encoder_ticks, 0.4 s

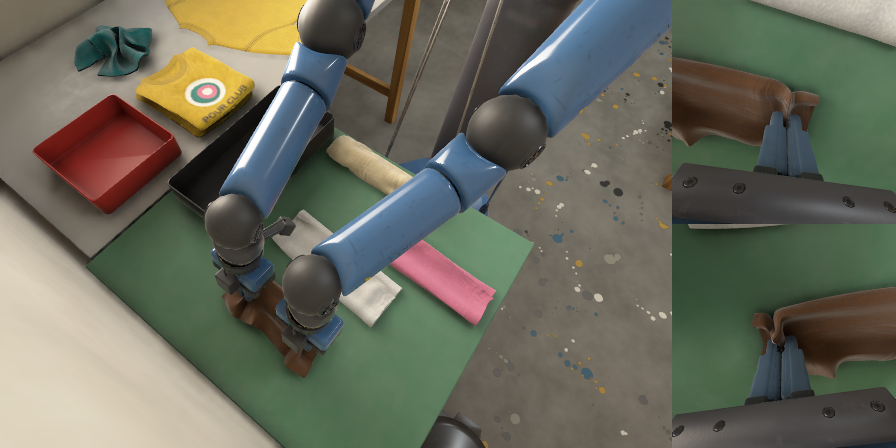R joints -16 46 33 -2 -72 12, 682 -52 821, 14 0 -99, -7 100 -1, 5. L joints -13 42 42 -2 -77 17, 676 88 820, 13 1 -99, -7 100 0, 5. Torso joints 694. Base. Camera 750 210 1503, -36 -30 -88, -66 75 1
1868,2576,2426,2025,1229,2187,5,1902,2525,2523,2023,1177,2245,5,694,0,0,2048

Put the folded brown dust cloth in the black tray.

1866,2513,2609,2026,1109,2185,6,1899,2486,2657,2026,1076,2244,5,695,0,0,2048
